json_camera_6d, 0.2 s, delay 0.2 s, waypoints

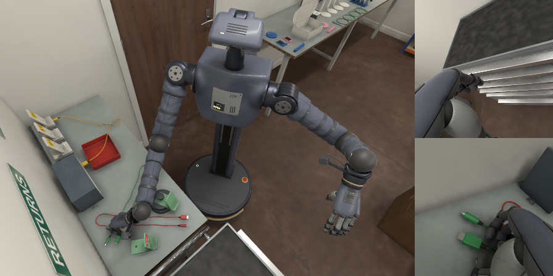R -386 432 1051, -12 81 58, -97 -23 12, 16, tips 17 26 106, 17 69 108, 6 44 74, -10 40 66, -21 39 59. L 413 258 809, -4 61 79, 31 -75 59, 96, tips 15 12 123, 21 -106 124, 4 -106 125, -13 -107 122, -28 -104 102. Base. Camera 1107, 4 -61 -79
{"right": {"position": [-0.386, 0.432, 1.051], "rotation": [-0.228, 0.546, -0.806, -0.967, -0.225, 0.121], "gripper": 0.016, "thumb": [0.017, 0.026, 0.106], "index": [0.017, 0.069, 0.108], "middle": [0.006, 0.044, 0.074], "ring": [-0.010, 0.040, 0.066], "little": [-0.021, 0.039, 0.059]}, "left": {"position": [0.413, 0.258, 0.809], "rotation": [-0.951, -0.266, 0.159, 0.308, -0.750, 0.586], "gripper": 0.096, "thumb": [0.015, 0.012, 0.123], "index": [0.021, -0.106, 0.124], "middle": [0.004, -0.106, 0.125], "ring": [-0.013, -0.107, 0.122], "little": [-0.028, -0.104, 0.102]}, "base": [0.000, 0.000, 0.000]}

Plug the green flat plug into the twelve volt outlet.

{"right": {"position": [-0.389, 0.443, 1.046], "rotation": [-0.235, 0.592, -0.771, -0.967, -0.223, 0.123], "gripper": 0.016, "thumb": [0.017, 0.025, 0.106], "index": [0.017, 0.069, 0.108], "middle": [0.006, 0.044, 0.074], "ring": [-0.010, 0.040, 0.066], "little": [-0.021, 0.039, 0.059]}, "left": {"position": [0.412, 0.259, 0.809], "rotation": [-0.951, -0.266, 0.159, 0.308, -0.750, 0.585], "gripper": 0.096, "thumb": [0.015, 0.012, 0.123], "index": [0.021, -0.106, 0.124], "middle": [0.004, -0.106, 0.125], "ring": [-0.013, -0.107, 0.122], "little": [-0.028, -0.104, 0.102]}, "base": [0.000, 0.000, 0.000]}
